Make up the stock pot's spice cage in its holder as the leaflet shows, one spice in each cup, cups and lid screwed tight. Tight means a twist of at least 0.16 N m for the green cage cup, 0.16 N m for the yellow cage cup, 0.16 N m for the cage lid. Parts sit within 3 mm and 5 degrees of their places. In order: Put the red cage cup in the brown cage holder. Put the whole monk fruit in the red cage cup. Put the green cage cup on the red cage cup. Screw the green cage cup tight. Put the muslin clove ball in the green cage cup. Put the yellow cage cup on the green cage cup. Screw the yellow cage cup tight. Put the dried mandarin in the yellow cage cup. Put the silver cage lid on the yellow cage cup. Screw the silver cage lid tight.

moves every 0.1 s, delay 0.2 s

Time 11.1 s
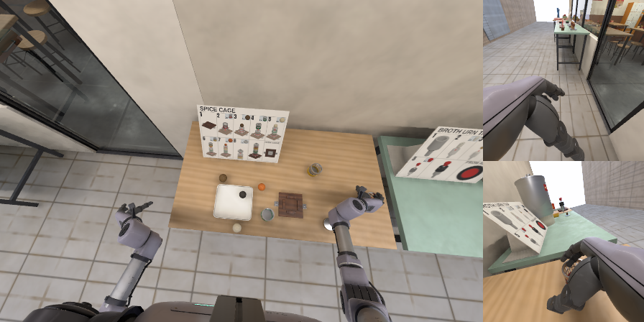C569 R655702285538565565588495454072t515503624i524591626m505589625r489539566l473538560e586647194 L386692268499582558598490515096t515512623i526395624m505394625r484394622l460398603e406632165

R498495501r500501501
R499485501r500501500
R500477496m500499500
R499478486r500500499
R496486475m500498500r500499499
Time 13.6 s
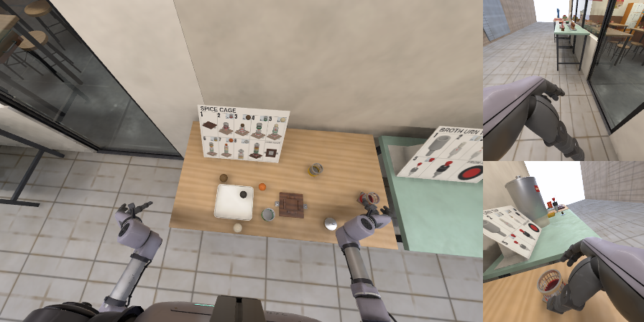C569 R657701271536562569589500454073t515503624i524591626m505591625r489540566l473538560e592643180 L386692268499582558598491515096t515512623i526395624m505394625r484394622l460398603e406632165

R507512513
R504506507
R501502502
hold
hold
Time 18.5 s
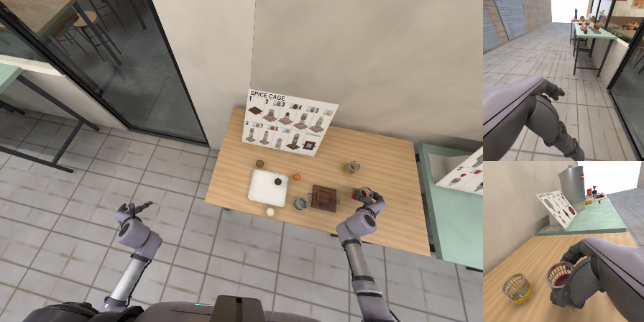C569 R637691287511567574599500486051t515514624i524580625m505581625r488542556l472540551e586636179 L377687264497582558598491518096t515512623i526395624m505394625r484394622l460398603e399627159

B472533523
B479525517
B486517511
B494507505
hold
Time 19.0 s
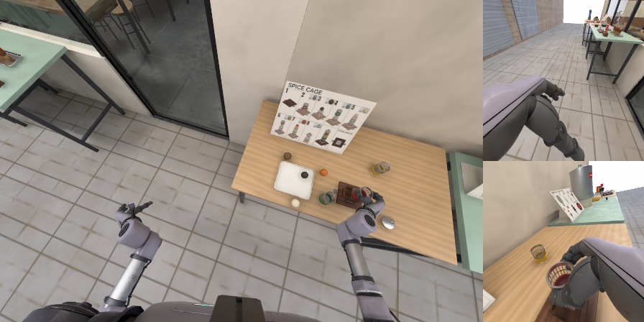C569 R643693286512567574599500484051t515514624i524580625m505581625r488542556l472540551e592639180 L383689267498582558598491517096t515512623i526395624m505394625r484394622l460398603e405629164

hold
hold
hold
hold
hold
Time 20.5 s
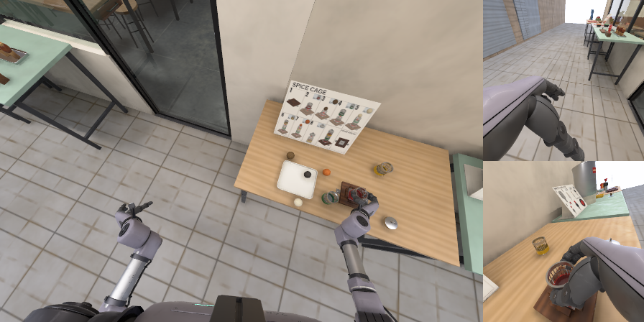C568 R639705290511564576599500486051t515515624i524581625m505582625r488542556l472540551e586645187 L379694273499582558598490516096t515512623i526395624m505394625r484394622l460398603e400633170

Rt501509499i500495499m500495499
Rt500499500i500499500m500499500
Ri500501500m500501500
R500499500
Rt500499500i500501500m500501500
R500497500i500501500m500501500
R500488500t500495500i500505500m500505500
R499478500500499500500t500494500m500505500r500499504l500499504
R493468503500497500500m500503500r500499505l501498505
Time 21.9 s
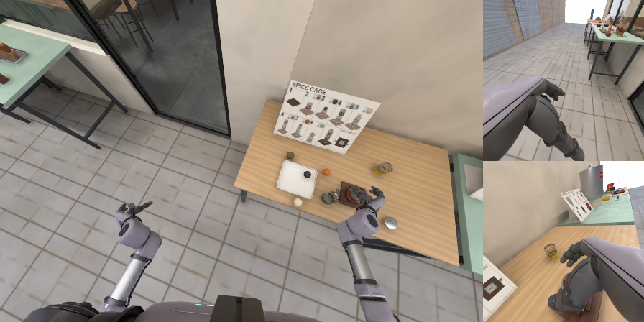C568 R629689295505565576600500493066t515507624i524587625m505588625r489540564l473538558e584645183 L380694272499582558598490516096t515512623i526395624m505394625r484394622l460398603e400634170

R452511528500494500500r500500501
R451512527499494500500
R450512527499494500500
R451511528500494500500
R451511528500494500500
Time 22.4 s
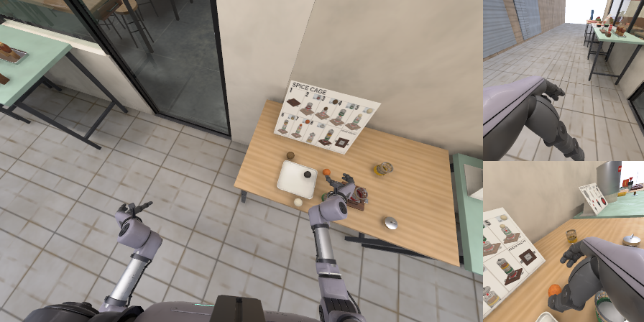C568 R604694309498566575600500503066t515507624i524587625m505587625r489540566l473538559e563653193 L379694273498582558598491516096t515512623i526395624m505394625r484394622l460398603e401634170

R452512527500494501500
R453512526499494501500
R459510524499494500500
R469507518500495500500
R480505511
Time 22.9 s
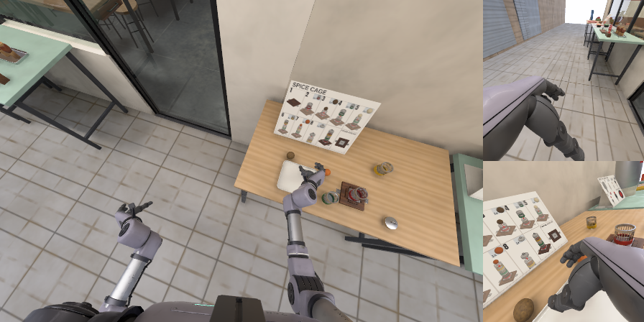C568 R574700325489567573599500515066t515507624i524587625m505587625r489540566l473538559e541655209 L379694273498582558598491516096t515512623i526395624m505394625r484394622l460398603e401634170

R490503505
R496501502500499500500
hold
R500500500
hold
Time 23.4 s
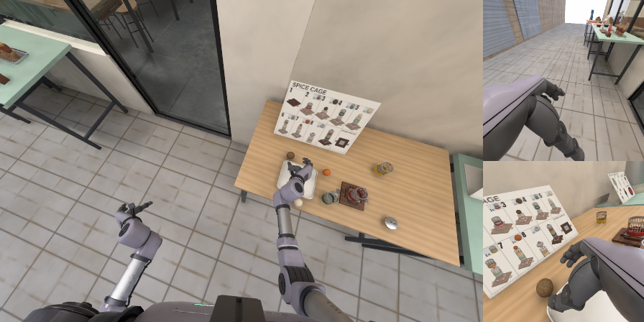C568 R566702330486567573598500519066t515507624i524587625m505587625r489540566l473538559e538654212 L379694273498582558598491516096t515512623i526395624m505394625r484394622l460398603e400633170

hold
R499509509
R497518519
R496522526
R495524527
R496521523
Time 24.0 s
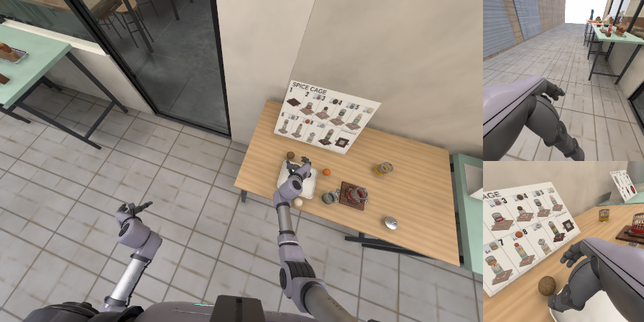C568 R565707335486567573598500519066t515507624i524587625m505587625r489540566l473538559e541653221 L379694273499582558598491516096t515512623i526395624m505394625r484394622l460398603e400633170

R497516517
R498509509
hold
hold
hold
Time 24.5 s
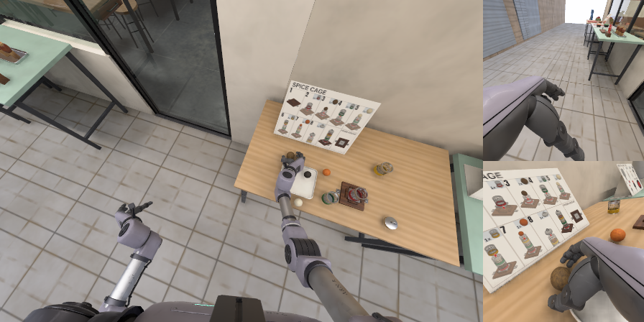C568 R563716344486567573598500519066t515507624i524587625m505587625r489540566l473538559e544650233 L379694273498582558598490516096t515512623i526395624m505394625r484394622l460398603e400633170

Rt500502500i500498500m500498500
Rt500505500i500495500m500495500
Rt500505500m500495500
Rt500505500i500495500m500495500
Rt500504500i500495500m500495500
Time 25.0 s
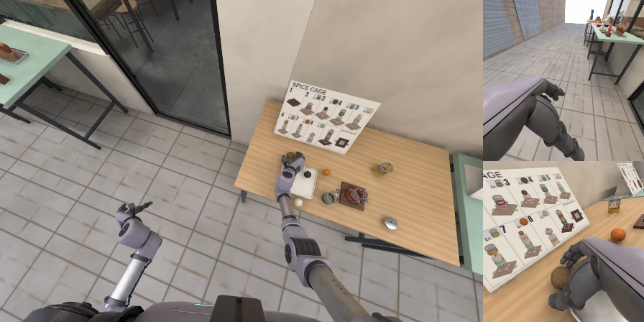C568 R563716344486567573598500519058t515510624i524583625m505583625r489540566l473538559e544650232 L379694273499582558598490516096t515512623i526395624m505394625r484394622l460398603e400633170

Rt500504500i500495500m500495500
Rt500504500i500495500m500495500
Rt500504500i500495500m500495500
Rt500504500i500495500m500495500
Rt500504500i500495500m500495500
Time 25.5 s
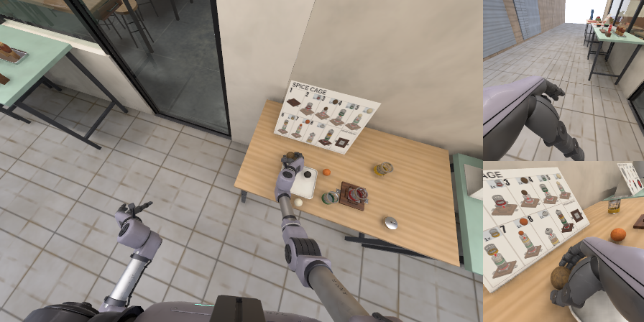C568 R563716344486567573598500519045t515516624i523576625m505576625r489540566l473538559e544650232 L379694273499582558598490516096t515512623i526395624m505394625r484394622l460398603e400633170

Rt500504500i500495500m500495500
Rt500499500i500497500m500495500
Rt500504499m500499499
Rt501511498i500497499m500498499r500500498l500500498
Rt501517497i500494498m500496498r500500497
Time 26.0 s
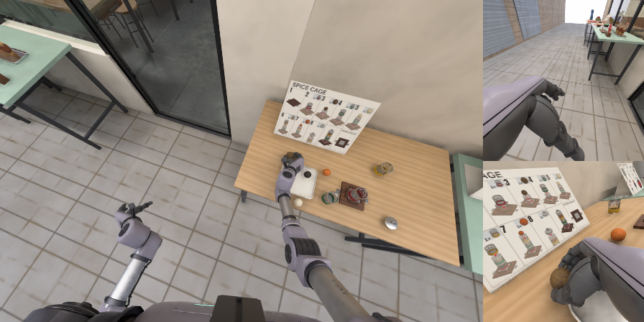C568 R563716344486567573598500519038t515517625i523570626m505570626r489540566l473538559e544650232 L379694273499582558598490516096t515512623i526395624m505394625r484394622l460398603e400633170

Rm500494498r500500497l500500497
R500498500i499492499m500492498r500500497
R500488501i499492499r500500497l500500498
R501478499500501501500r500500497l500500498
R508472493500503501500m500493498r500500497l500500498
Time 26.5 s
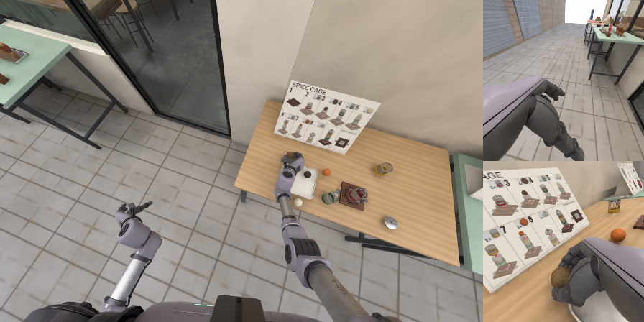C568 R563714344486567573598500519035t515520624i523570626m505571625r489540561l473538556e543651231 L379694273499582558598490516096t515512623i526395624m505394625r484394622l460398603e400633170

R519470486500505500500
R532478476501507499500r500501498l500501498
R542486469501509499500
R546491465501509500500
R547491465501510500500r500501498l500501498
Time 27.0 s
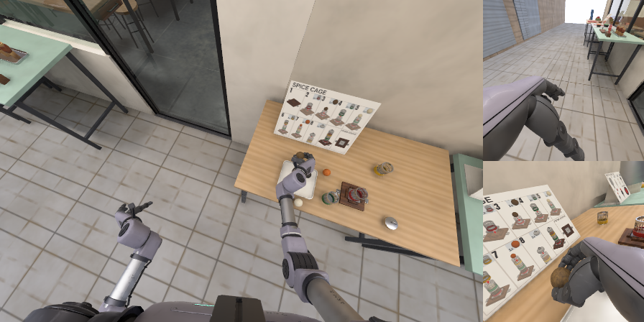C568 R577701335493566575600500509035t515520624i523570626m505571625r488541558l473538553e543654219 L379694272499582558598490516096t515512623i526395624m505394625r484394622l460398603e400633170

R546491465501510499500
R546491466501509499500
R546492466501509500500
R547491465501510500500
R546491466500510500500
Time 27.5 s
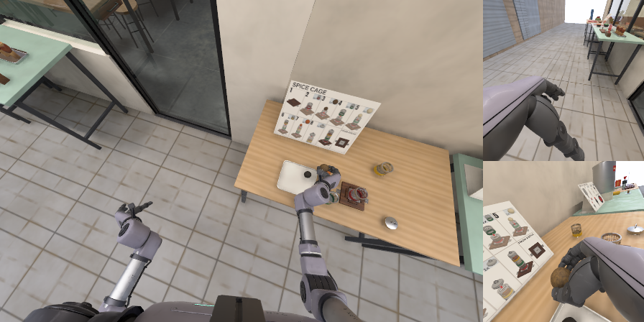C568 R603696316506565576600501492035t515520624i523570626m505571625r488542556l472539551e558655203 L379694273499582558598490516096t515512623i526395624m505394625r484394622l460398603e400633170

R547491465500510499500
R546491466501510499500
R545493466501509499500
R541499470501508500500
R533506476500507500500
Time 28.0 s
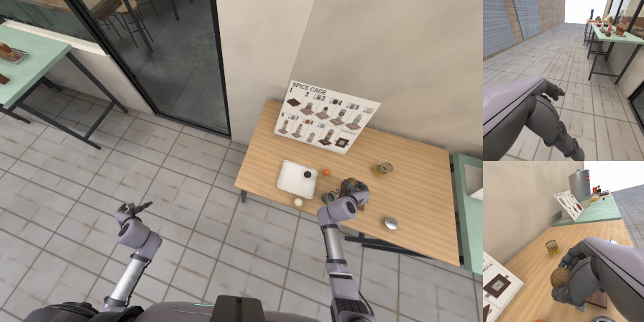C568 R626692299518564575597501476035t515520624i523570626m505571625r488542556l472539551e573651192 L379694273499582558598490516096t515512623i526395624m505394625r484394622l460398603e400633170

R519512486500505500500
R506515495
R501512499
R500506500
hold
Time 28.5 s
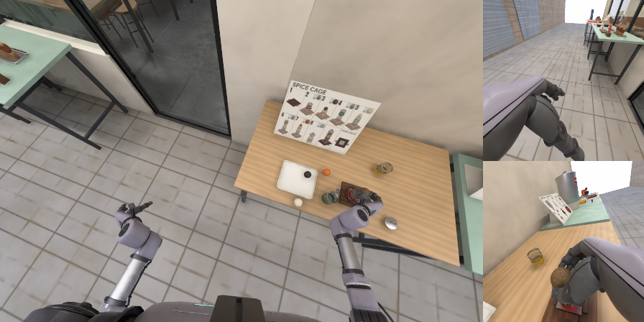C568 R639697290525563573595501468035t515520624i523570626m505571625r488542556l472539551e583647188 L379694273499582558598491516096t515512623i526395624m505394625r484394622l460398603e400633170

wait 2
Rt501507499i500496499m500497499r500501500
Rt500501500i500499500m500499500r500501500
Rt500499500i500501500m500501500r500499500
Rr500499500
Rt500499500i500501500m500501500
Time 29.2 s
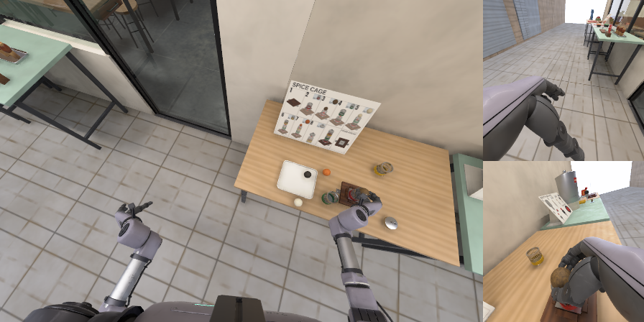C568 R639697290525563573595501468037t515519624i523571626m505571625r488543556l472539551e583647188 L379694273499582558598490516096t515512623i526395624m505394625r484394622l460398603e400633170

Ri500501500m500501500
Rt500496500i501505500m500506500r500500501
Rt500493500i501510500m500509500r500499505l500499504
Rt500490500i501512500m500511500r500499507l501498505
Rt500489500i501512500m500513500r500498506l501498505
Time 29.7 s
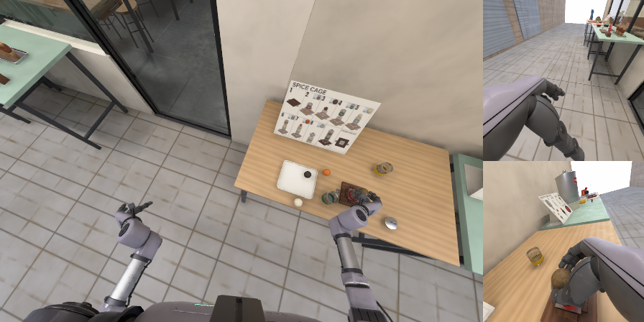C568 R639697290525563573595501468045t515516624i523575626m505576625r488542556l472539551e583647188 L379694273499582558598490516096t515512623i526395624m505394625r484394622l460398603e400633170

Rt500491500i501509500m500510500r500499505l500499505
Rt501496500m500505500r500500503
hold
Rr500500501
Rr500500501
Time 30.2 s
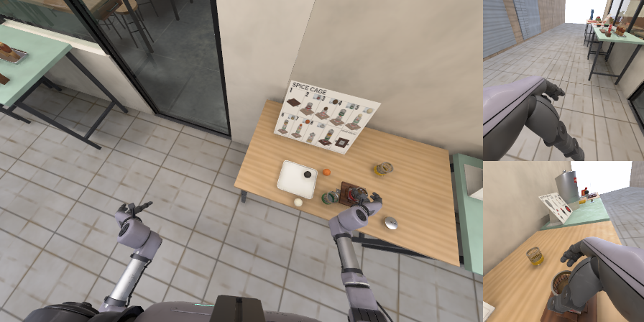C568 R639697290525563573595501468072t515503624i524590626m505590625r489540565l473537559e583647188 L379694273499582558598490516096t515512623i526395624m505394625r484394622l460398603e400633170

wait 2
R499490500499496500500
R497481500496490500500
R494484499492477501500
R489492499488464501500
R486495499485457499500
R484495501485454497500
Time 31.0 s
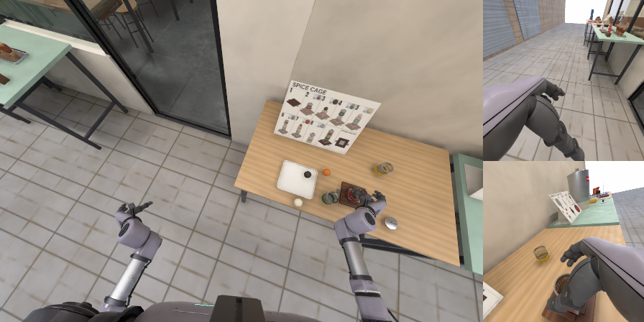C568 R636692290511568572599500485072t515503624i524590626m505590625r489540566l473537559e589642182 L379694273499582558598490516096t515512623i526395624m505394625r484394622l460398603e400633170

R484495502486455496500
R485496502488458494500
R484496502489460492500
R483496502490459490500
R482496502492458488500
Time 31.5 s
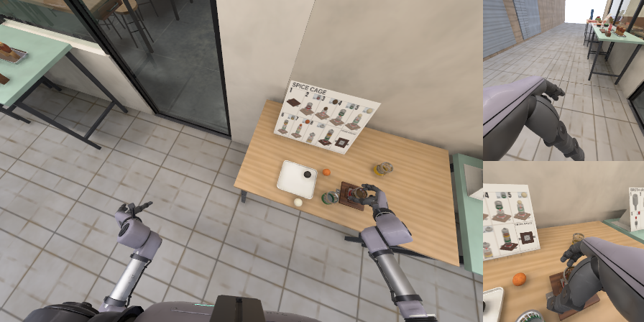C568 R627691289468585542579500561072t515503624i524590626m505590625r489540566l473537559e609624177 L379694273499582558598490516096t515512623i526395624m505394625r484394622l460398603e400633170

R481497501494457486500
R480497501496456486500
R478496500498454485500
R478496500501454485500
R479497499503456486500
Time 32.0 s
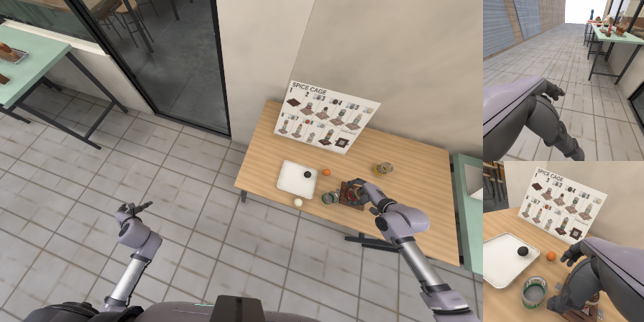C568 R615689288476597501503499600072t515503624i524590626m505590625r489540566l473537559e620616187 L379694273498582558598491516096t515512623i526395624m505394625r484394622l460398603e400634170

R482498499504462488500
R487498499504472492500
R491499499503482495500
R496500499501491498500
R498500499500496500500
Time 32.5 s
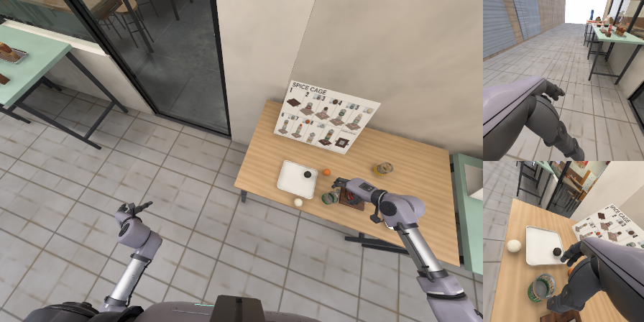C568 R607688287499600499439500579072t515503624i524590626m505590625r489540566l473537559e618619191 L379694273498582558598491516096t515512623i526395624m505394625r484394622l460398603e400634170

R500500500500499500500
hold
hold
R500513500
R500526500
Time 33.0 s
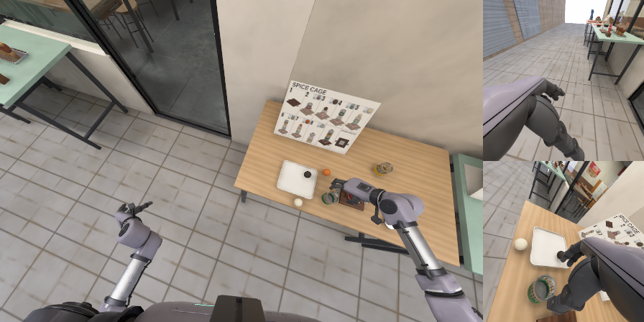C568 R606688287500600500434500575072t515503624i524590626m505590625r489540566l473537559e618620192 L379694273499582558598490516096t515512623i526395624m505394625r484394622l460398603e400633170

R499535500
R500536500
R499531499
R499524499
R500513500
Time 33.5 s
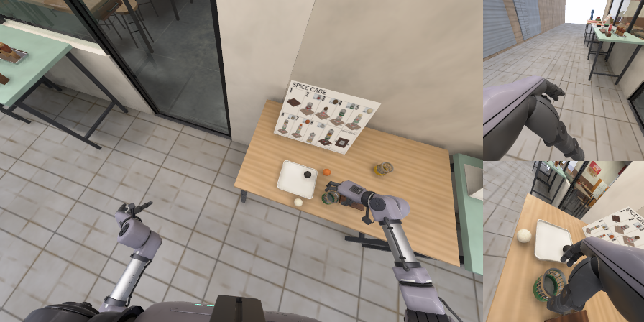C568 R606702287499600500435500576072t515503624i524590626m505590625r489540566l473537559e608631194 L379694273498582558598491516096t515512623i526395624m505394625r484394622l460398603e400634170

hold
hold
hold
hold
hold
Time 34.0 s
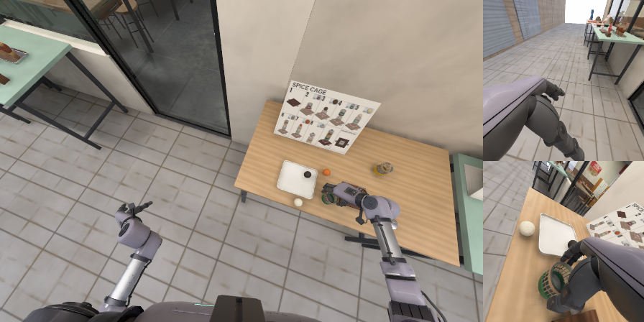C568 R606708287500600500434500576072t515503624i524590626m505590625r489540566l473537559e604635196 L379694273499582558598490516096t515512623i526395624m505394625r484394622l460398603e400633170

Rt500504500i500498500m500497500
Rt500505500i500497500m500495500
Rt500505500i500497500m500495500
Rt500505500i500497500m500495500
Rt500504500i500497500m500495500
Rt500504500i500497500m500495500
Rt500499500i500496500m500495500
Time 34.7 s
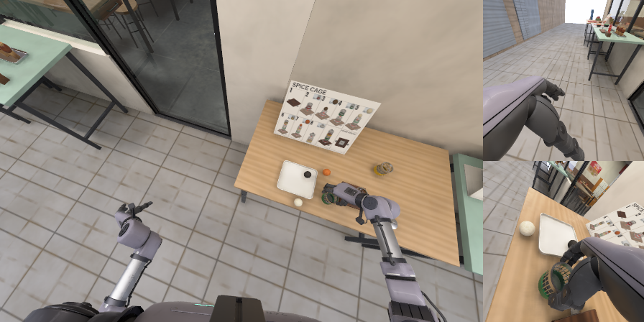C568 R606708287500600500435500576062t515509624i524587626m505585625r489540566l473537559e604635196 L379694273499582558598490516096t515512623i526395624m505394625r484394622l460398603e400633170

Ri500496500m500495500
Ri500496500m500499500
Ri500496500m500501500
Ri500495500
Ri500495500
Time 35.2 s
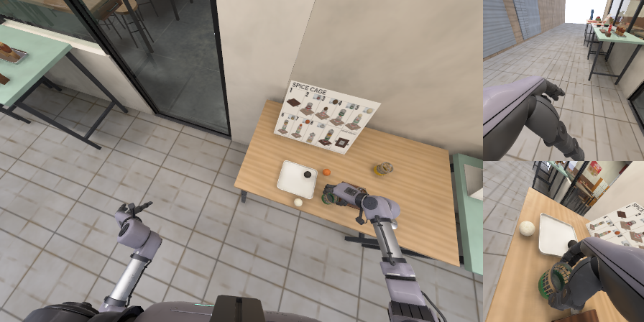C568 R606708287500600500435500576056t515509624i523580626m505579626r489540566l473537559e604635196 L379694273499582558598490516096t515512623i526395624m505394625r484394622l460398603e400633170

Rt500503500i500499499m500498499
Rt500511499i500497499m500495498r500500498l500501499
Rt500518499i500494499m500492498r500500497l500500497
Rt501518498i499491499m500492498r500500497
R500493500500499500500t501518498i499489499m500490499r500500497l500500498
R500481500500498500500r500500497l500500498
R505468500500494500500r500500497l500500498
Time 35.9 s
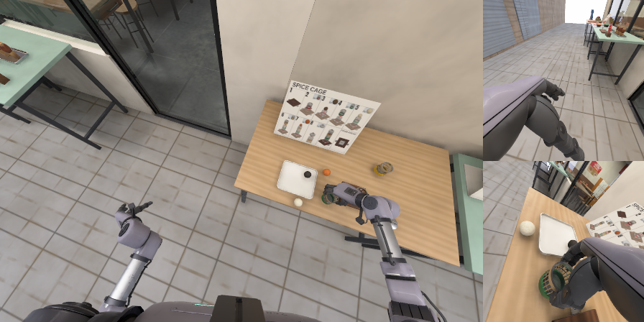C568 R606708287500600500434500576051t515512624i523578625m505578625r489540563l473537556e605635196 L379694273499582558598490516096t515512623i526395624m505394625r484394622l460398603e400633170

R513457502500488500500t502518498m500491498r500500497l500500498
R526457504500481500500
R542467505500473500500r500501497l500501498
R552478506500470500500
R555484508500469500500
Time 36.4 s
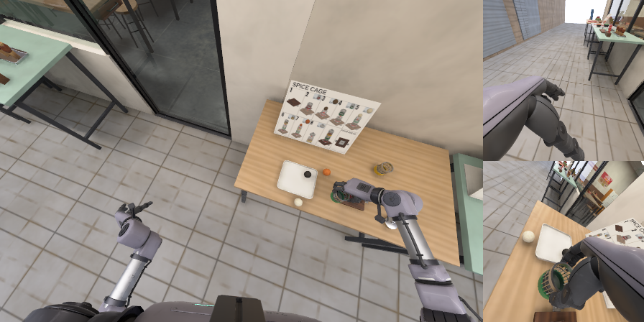C568 R612691287501600500422501562051t515511624i523577625m505577625r489540559l473538554e617622198 L379694273499582558598490516096t515512623i526395624m505394625r484394622l460398603e400633170

R547490507500472501500r500501499l500501499
R534493505499478501500
R519496502499487500500
R507499500r500501499l500501499
R501501500499498499500
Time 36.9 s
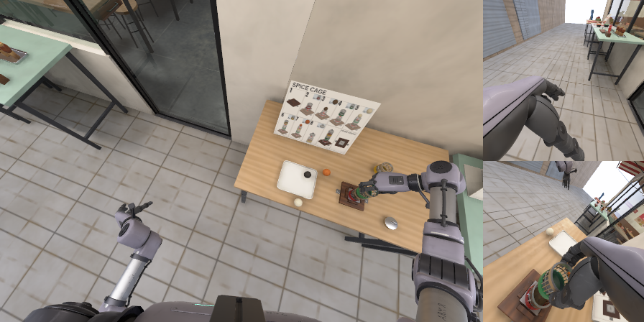C568 R638683291499600501401499514051t515511624i523577626m505577625r488542556l472539552e614620230 L379694273498582558598491516096t515512623i526395624m505394625r484394622l460398603e400633170

hold
R500500501
R501499500
hold
hold
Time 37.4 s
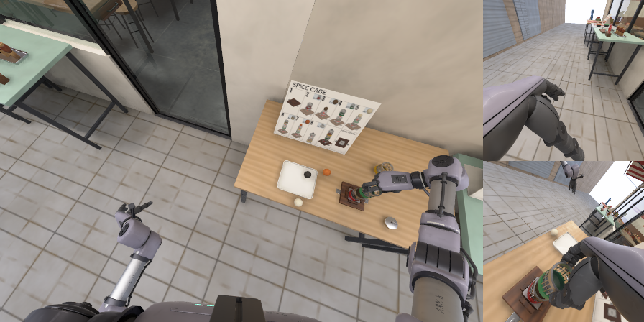C568 R639683291500600500401500511051t515511624i523577626m505577625r488543555l472540551e614620231 L379694273498582558598491516096t515512623i526395624m505394625r484394622l460398603e400633170

R500499500
hold
hold
hold
R500498500 L500498500
R500491500e500491500 L500492500e500492500
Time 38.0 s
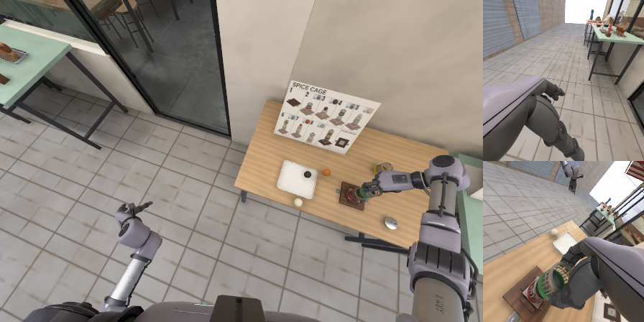C568 R639683290500600500401500511051t515511624i523577626m505577625r488543555l472540551e614620231 L379694273499582558598490516096t515512623i526395624m505394625r484394622l460398603e400633170

R500485500e500484501 L500486500e501485500
R500484501e499483501 L500485500e501484500
R500490500e500490501 L500490500e501490500
hold
hold
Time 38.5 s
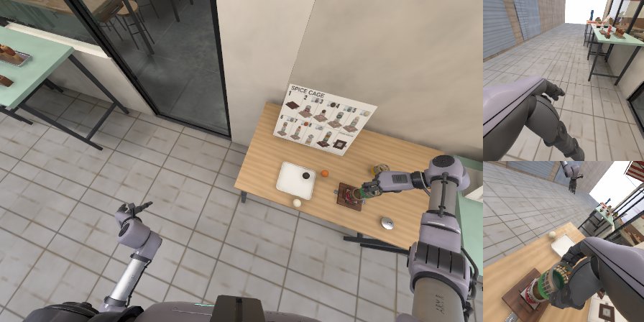C569 R643678285500600500401500512051t515511624i523577626m505577625r488543555l472540551e617615225 L383689269499582558598491515096t515512623i526395624m505394625r484394622l460398603e404629166

hold
hold
R500500500
R500505500
R499516501500501500500
R499523501
